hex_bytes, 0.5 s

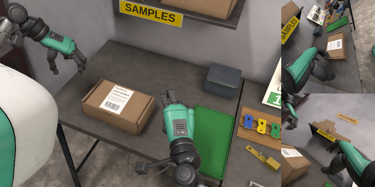R 88 533 461, -7 56 83, -6 -83 56, 60, tips 15 9 124, 24 84 126, 6 84 125, -10 40 66, -21 39 60. L -219 534 619, 0 100 -1, -100 0 -8, 60, tips 15 -9 125, 24 -84 126, 6 -85 125, -10 -40 66, -22 -39 59. Base. Camera 1549, 2 71 70, 100 -3 0

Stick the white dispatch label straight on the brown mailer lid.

7F78068038008008006088008008008008008008008008008008008008008008007F28177F77F67F37F15E6800800800800800800800800800800800800800800800800800800
